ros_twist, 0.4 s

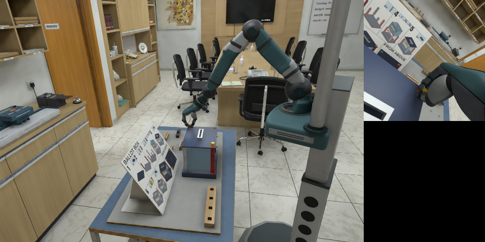R 566 169 213, 0 -4 -100, 94 34 -1, 5, tips 16 35 123, 21 53 124, 3 57 125. Base. Camera -161 1187 807, 56 -72 -41, -80 -59 -4

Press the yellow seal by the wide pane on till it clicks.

twist: {linear: {x: 0.002, y: 0.001, z: -0.019}, angular: {x: 0.00, y: 0.00, z: 0.00}}
gripper: {position: 0.000}
thumb: {thumb_x: 0.009, thumb_y: 0.022, thumb_z: -0.014}
index: {index_x: -0.001, index_y: -0.016, index_z: -0.011}
middle: {middle_x: 0.001, middle_y: -0.006, middle_z: -0.001}
cmd_vel: {linear: {x: 0.000, y: 0.000}, angular: {z: 0.000}}
